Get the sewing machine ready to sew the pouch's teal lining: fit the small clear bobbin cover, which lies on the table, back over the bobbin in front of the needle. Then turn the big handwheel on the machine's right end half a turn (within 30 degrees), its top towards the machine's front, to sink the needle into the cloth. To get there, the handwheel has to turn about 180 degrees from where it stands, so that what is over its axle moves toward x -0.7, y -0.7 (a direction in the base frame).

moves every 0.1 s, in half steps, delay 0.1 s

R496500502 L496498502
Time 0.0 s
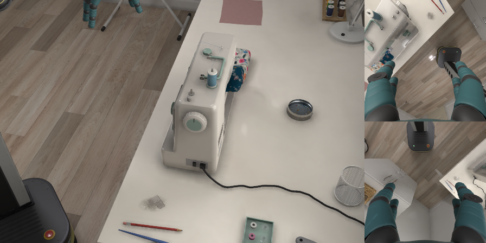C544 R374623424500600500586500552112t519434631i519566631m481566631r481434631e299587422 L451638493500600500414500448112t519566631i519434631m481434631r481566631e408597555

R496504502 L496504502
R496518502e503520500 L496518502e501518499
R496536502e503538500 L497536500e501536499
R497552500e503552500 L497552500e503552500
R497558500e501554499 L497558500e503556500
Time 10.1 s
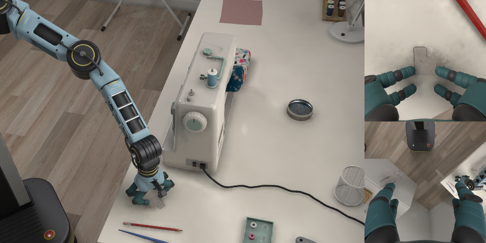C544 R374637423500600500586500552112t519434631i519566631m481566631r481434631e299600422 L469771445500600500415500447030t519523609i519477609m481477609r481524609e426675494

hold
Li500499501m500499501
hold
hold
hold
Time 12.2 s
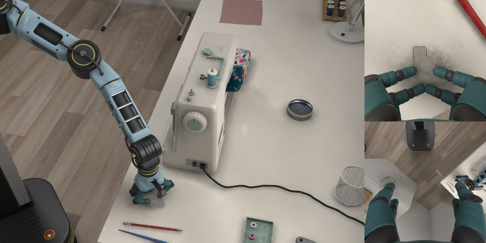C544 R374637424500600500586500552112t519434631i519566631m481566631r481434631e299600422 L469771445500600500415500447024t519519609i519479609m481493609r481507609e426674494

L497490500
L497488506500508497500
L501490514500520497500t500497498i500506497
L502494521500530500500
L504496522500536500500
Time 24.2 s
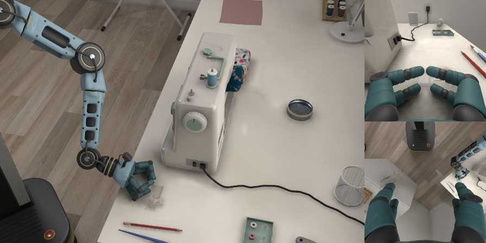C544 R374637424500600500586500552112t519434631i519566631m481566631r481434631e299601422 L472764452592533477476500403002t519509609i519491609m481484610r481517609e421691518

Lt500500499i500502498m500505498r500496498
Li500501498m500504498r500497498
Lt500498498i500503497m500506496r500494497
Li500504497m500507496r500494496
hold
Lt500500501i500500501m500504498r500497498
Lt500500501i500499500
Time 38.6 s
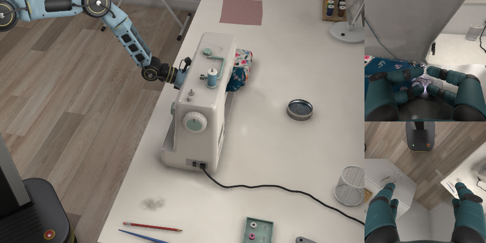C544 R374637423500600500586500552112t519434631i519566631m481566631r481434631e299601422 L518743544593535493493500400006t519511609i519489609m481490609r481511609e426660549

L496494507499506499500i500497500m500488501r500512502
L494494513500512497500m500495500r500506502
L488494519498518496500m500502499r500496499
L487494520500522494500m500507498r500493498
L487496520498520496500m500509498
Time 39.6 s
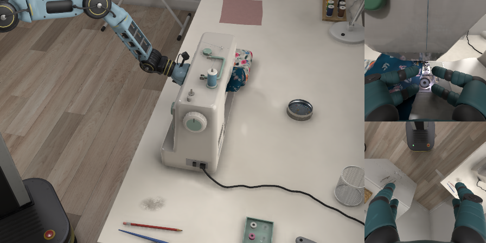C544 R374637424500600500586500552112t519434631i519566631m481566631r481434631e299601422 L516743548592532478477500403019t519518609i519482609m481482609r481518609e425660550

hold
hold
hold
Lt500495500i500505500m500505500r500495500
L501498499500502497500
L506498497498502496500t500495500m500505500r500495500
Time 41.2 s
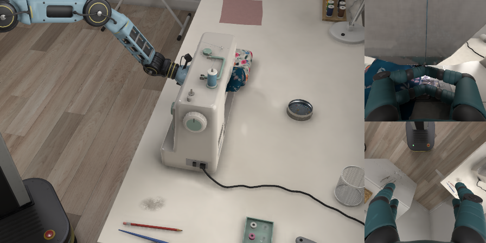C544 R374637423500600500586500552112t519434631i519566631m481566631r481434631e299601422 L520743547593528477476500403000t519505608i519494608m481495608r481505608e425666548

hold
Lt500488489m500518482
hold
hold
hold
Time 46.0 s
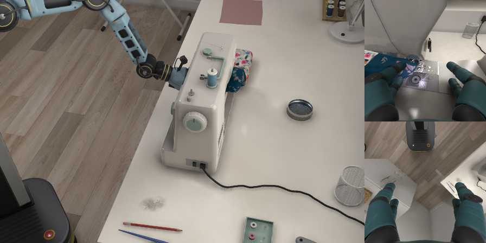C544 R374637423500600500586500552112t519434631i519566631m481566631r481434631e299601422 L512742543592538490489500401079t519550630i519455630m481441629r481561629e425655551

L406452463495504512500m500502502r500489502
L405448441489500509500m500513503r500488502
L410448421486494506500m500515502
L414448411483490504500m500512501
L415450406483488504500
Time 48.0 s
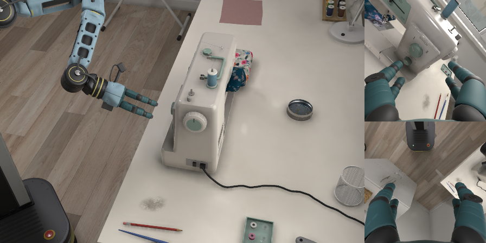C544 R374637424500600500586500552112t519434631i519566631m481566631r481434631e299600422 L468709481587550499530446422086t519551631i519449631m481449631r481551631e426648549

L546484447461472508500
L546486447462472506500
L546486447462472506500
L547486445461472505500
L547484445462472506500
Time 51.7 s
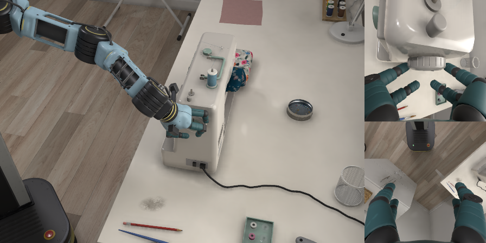C544 R374637424500600500586500552112t519434631i519566631m481566631r481434631e299600422 L502712460547581534588458478059t519540623i519465623m481482618r481518621e431668504

L496498502498500496500t500493499i500506498m500488503r500513503
L496498502497500489500t500490499i500511498m500495502r500505502
L496498502495500479500t500485497i500518495m500506498r500494498
L494498500491500468500t500484497i500520494m500510497r500489497
L494498500490500461500m500509497r500491497
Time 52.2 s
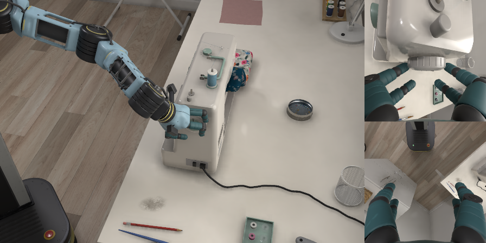C544 R374637423500600500586500552112t519434631i519566631m481566631r481434631e299600422 L502712460554578532584451479060t519540623i519464622m481476620r481524623e431669506

L494498500489500455500
L494498500488500454500i500520494m500501499r500499499
L494498500488500454500t500488498i500515496m500495501r500505501
L494498500488500454500t500491499i500510498m500490503r500510503
L494498500489500452500t500493499i500506498m500488503r500513503
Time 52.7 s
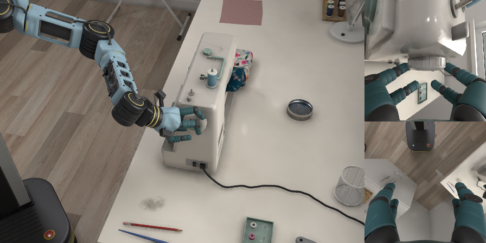C544 R374637424500600500586500552112t519434631i519566631m481566631r481434631e299600422 L502712460574561527566427484059t519540623i519464622m481481618r481519621e431672515

L494498500489500452500t500490498i500511497m500496501r500505501
L494498500489500452500t500485497i500519494m500507498r500493498
L494498500486500453500t499484497i500521494m500510497r500489497
L494498500486500453500
L493498502488500451500
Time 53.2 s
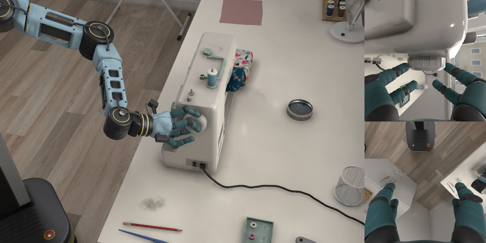C544 R374637424500600500586500552112t519434631i519566631m481566631r481434631e299600422 L503711459592531522534406492059t519540623i519464622m481479619r481520621e429675518

L494498500489500452500m500501500r500499500
L494498500489500452500t501489499i500515496m500496502r500505502
L494498500489500452500t501492499i500510498m500491503r500510503
L494498500489500452500t500494499i500507499m500488503r500512503
L493498502489500452500t500491499i500512498m500495501r500505501
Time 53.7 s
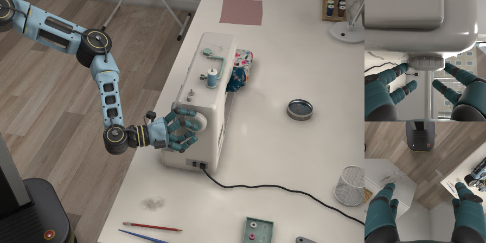C544 R374637424500600500586500552112t519434631i519566631m481566631r481434631e299600422 L503710459598500521500400500060t519540623i519463622m481477620r481524623e427680516

L494498500488500451500t500486498i500520495m500506498r500493498
L494500500488498451500t500485497i500521494m500510497r500489497
L494500500489498455500i500521493m500509497r500491497
L494498500491500462500m500504498r500496498
L494498500494500473500
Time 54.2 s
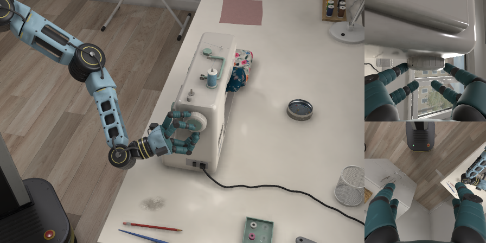C544 R374637424500600500586500552112t519434631i519566631m481566631r481434631e299600422 L503710459592468522466406508059t518539623i519464622m481481618r481518621e422687507

Lt500489498i500516496m500495502r500505502
L493496502498500493500t500493499i500510498m500491503r500510503
Lt500495499i500507499m500488503r500513503
Lt500492498i500513497m500495501r500505501
Lt500487497i500520494m500506498r500493498
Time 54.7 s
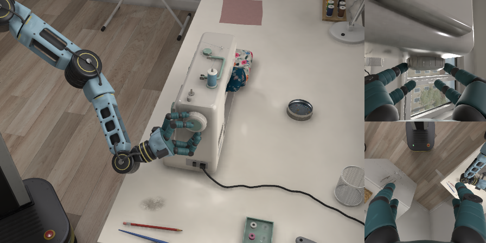C544 R374637424500600500586500552112t519434631i519566631m481566631r481434631e299600422 L502710459589460522457410511060t518539623i519463622m481473621r481527623e420689502

L494498500500498500500t500492499i500513497m500506498r500493498
Lt500499500i500502500m500501500r500499500
Lt500503504i500498504m500495505r500506505
Lt500503507i500496508m500493510r500508510
Lt500506508i500493509m500491511r500511509
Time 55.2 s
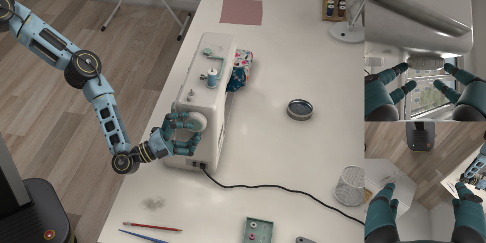C544 R374637424500600500586500552112t519434631i519566631m481566631r481434631e299600422 L502710459589460522457410511063t518541625i519461624m481474622r481526625e420689502

L499496501t500506505i500493506m500486508r500513505
Lm500486504r500513502
Lm500488501r500511500
Li500499500m500492500r500508500
hold
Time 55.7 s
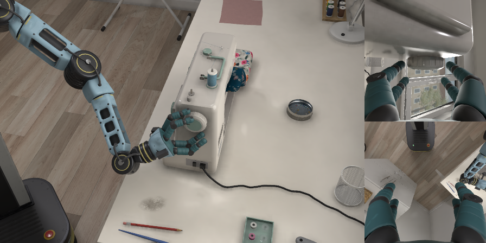C544 R374637424500600500586500552112t519434631i519566631m481566631r481434631e299600422 L502710459589460523457410510078t518547631i519454631m481457631r481543632e420689502

L496496502500500503500m500497500
L496496502502500510500r500502500
L497496503504500520500
L499496501507500531500e526476540
L499496501510500539500
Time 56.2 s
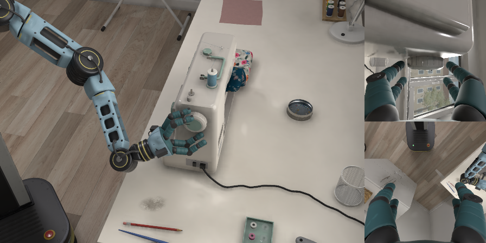C544 R374637423500600500586500552112t519434631i519566631m481566631r481434631e299600422 L502710459591465523462408510078t518547631i519453631m481454631r481546632e421688504

L497496500512500543500
L497496500512500546500
L497496500512500546500
L497496500512500546500
L497496500512500546500
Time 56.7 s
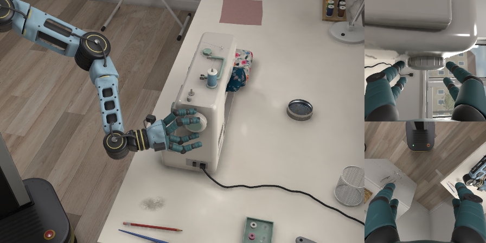C544 R374637424500600500586500552112t519434631i519566631m481566631r481434631e299601422 L502711459598497521497400501078t518547631i519453631m481453631r481547632e426682514

L497496500511500545500
L497496500511500545500
L496496502511500548500
L496496502511500548500
L497496500511500548500
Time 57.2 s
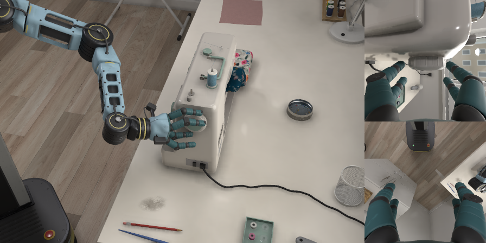C544 R374637424500600500586500552112t519434631i519566631m481566631r481434631e299601422 L502711459594525522527404493078t518547631i519453631m481453631r481547632e429677518

L499496501512500546500
L499496501512500546500
L497496500509500546500
L496496499509500546500
L497496500511500548500
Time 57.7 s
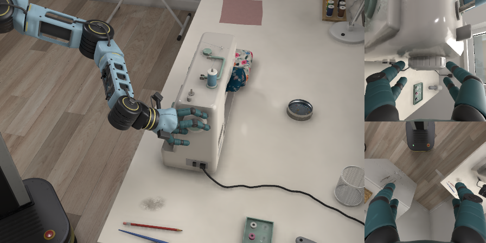C544 R374637424500600500586500552112t519434631i519566631m481566631r481434631e299601422 L502712459580554526559420485078t518547631i519453631m481453631r481547632e430673516

L497496500512502546500
L497496500512502546500
L497496500511500542500
L497496500507500536500
L496496499506500527500
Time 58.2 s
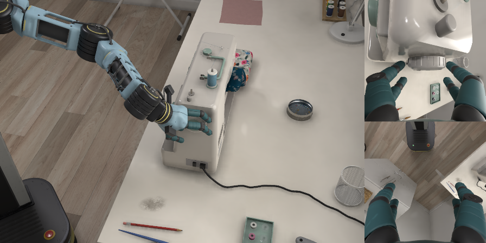C544 R374637424500600500586500552112t519434631i519566631m481566631r481434631e299600422 L502712459555577532584449479078t518547631i519453631m481453631r481547632e431670508

L494498500
L496498502
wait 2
Lt500497499i500503499m500503499r500498499
Lt500491491i500511487m500511487r500489487
Lt500491493i500507495m500507495r500493495
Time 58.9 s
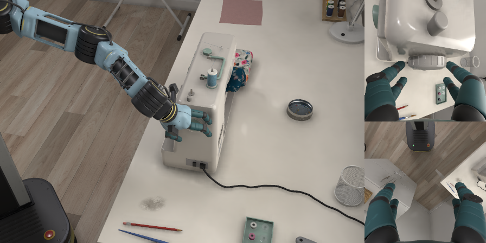C544 R374637424500600500586500552112t519434631i519566631m481566631r481434631e299600422 L501712459548581533588458478077t518547631i519454631m481454631r481546632e431669504

Lt500493500i500511499m500510499r500490501
Lt500489503i500515502m500515502r500486504
Lt500484502i500521499m500521499r500478501
hold
Lt501483497i500519494m500510496r500488496
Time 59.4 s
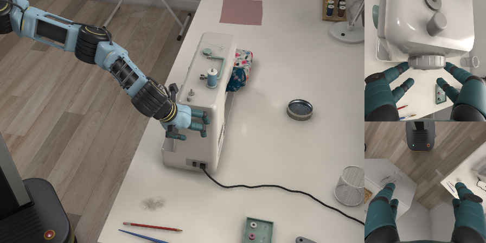C544 R374637424500600500586500552112t519434631i519566631m481566631r481434631e299600422 L501712459548581533588457478061t518541629i519464628m481473627r481528629e431669504

Lr500496497
Lm500501499
Lt500484497i500520495r500501500
L496498502498498493500
L494498503496498486500
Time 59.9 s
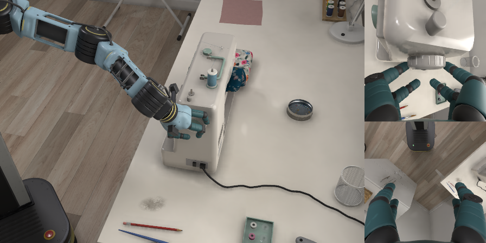C544 R374637423500600500586500552112t519434631i519566631m481566631r481434631e299600422 L502712459548581533588458478060t519540628i519464627m481483624r481517626e431669504

L494498503492500473500
L494498503490500464500
L494498503488500457500
L494498503488498454500
L493498502486498453500
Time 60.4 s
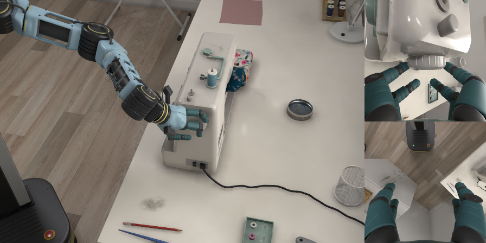C544 R374637423500600500586500552112t519434631i519566631m481566631r481434631e299600422 L502712459560574530580443479060t519540628i519464627m481482624r481518626e431671511

L494498500486498453500
L493498502486500453500
L493498502489500452500
L493498502489500452500
L493498502486498453500
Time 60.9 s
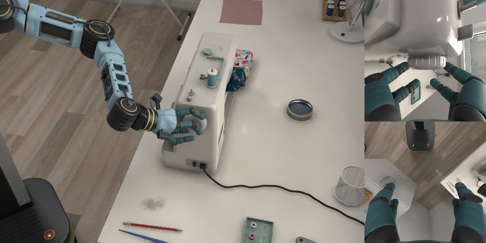C544 R374637424500600500586500552112t519434631i519566631m481566631r481434631e299600422 L502711459584549524552416486060t519540628i519464627m481482624r481518626e430674518

L493498502486500453500
L493498502486500453500
L493498502488500451500
L493498502488498451500
L493498502488498451500
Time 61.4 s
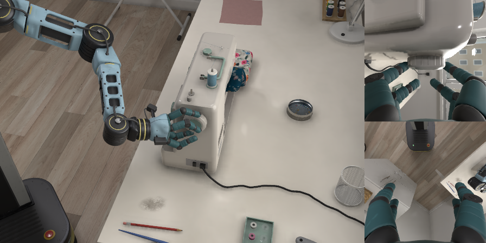C544 R374637423500600500586500552112t519434631i519566631m481566631r481434631e299600422 L503711459596519521520402495060t519540628i519464627m481482624r481518626e429678518

L493498502486500453500
L493498502486500453500
L492498503488500451500
L492498503488500451500
L493500502488500454500
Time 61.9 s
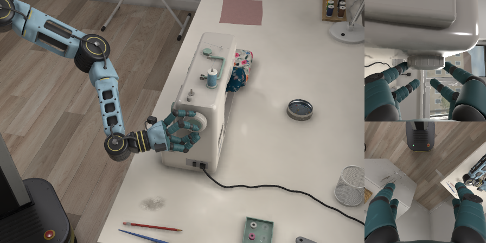C544 R374637423500600500586500552112t519434631i519566631m481566631r481434631e299600422 L503710459597486521485401504060t519539628i519463627m481482624r481518626e425684512

L492500500488500460500
L490498502491500468500
L492498503495500479500
hold
Lt500486498i501522495
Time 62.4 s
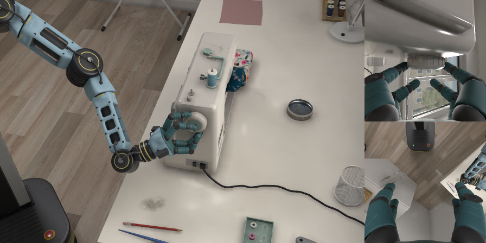C544 R374637423500600500586500552112t519434631i519566631m481566631r481434631e299600422 L503710459590462522459409510060t519539628i519463627m481482624r481518626e421689503

L492498503499498499500i501522495
Li501522495
Li501522495
L496496502500500500500i501522495
Li501522495
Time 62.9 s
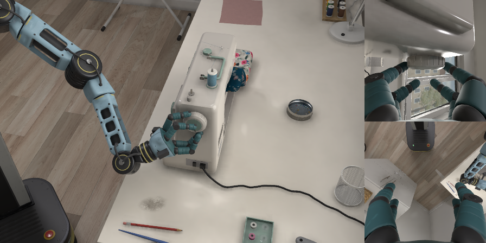C544 R374637423500600500586500552112t519434631i519566631m481566631r481434631e299600422 L503710459589460523457410510060t518539628i519463627m481482624r481518626e420689502

Li501522495
Li501522495
L496496502i502522495
Li502522495
Li502522495
Li502522495
Li502522495
Li502522495
Li502522495
Li502522495
Li502522495
Lt500491499i501514498
L493498502t500498500i500503500
L492500503t500501503i500499503m500499504r500501504
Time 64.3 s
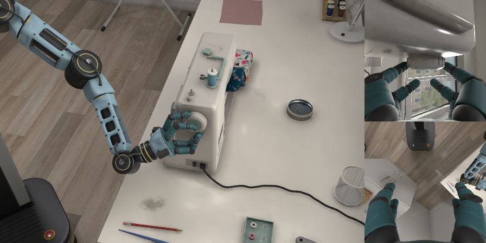C544 R374637423500600500586500552112t519434631i519566631m481566631r481434631e299600422 L503709459589460522457410510061t518539628i519462627m481482624r481518626e420689502

Lt500504504i500497504m500498507r500503505
L493498502499498499500t500507504i500494504m500491508r500509506
Lt500509502i500490503m500480506r500519504
Lt500507500i500492501m500477503r500523502
L497498500500500500500m500479500r500521500
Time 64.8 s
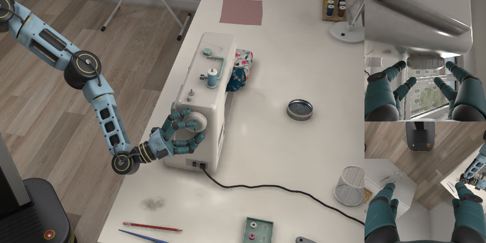C544 R374637424500600500586500552112t519434631i519566631m481566631r481434631e299601422 L502710459589460523457410510078t518548632i519454632m481470633r481530633e420689501

Li500497499m500485498r500515498
Lm500491498r500509498
Lm500494499r500506499
hold
L496498502
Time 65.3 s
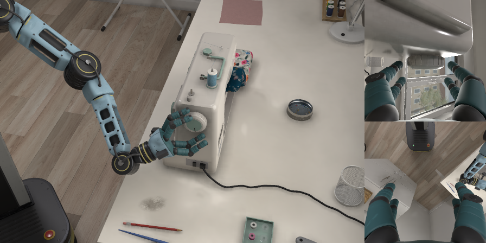C544 R374637424500600500586500552112t519434631i519566631m481566631r481434631e299601422 L502710459589460523457410510085t518550631i519450631m481452631r481548631e420689501

L490498499500500503500
L483500495502500504500
L473502489503502508500
L459506482505504513500
L440508480507508520500
L417508479508512524500
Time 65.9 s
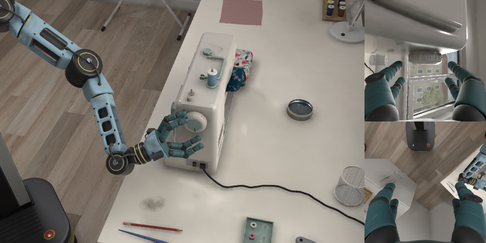C544 R374637424500600500586500552112t519434631i519566631m481566631r481434631e299601422 L499711458590463522461409510085t518550631i519449631m481450631r481550631e420689504

L398506478513518528500
L394506480514522529500
L407504483513520525500
L433502488509514517500
L461500492
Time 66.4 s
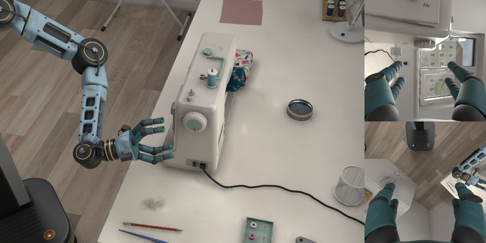C544 R374637424500600500586500552112t519434631i519566631m481566631r481434631e299601422 L479713452598483507482402505085t518550631i519449631m481450631r481550631e423687516

hold
hold
L496498502500500500500
hold
hold
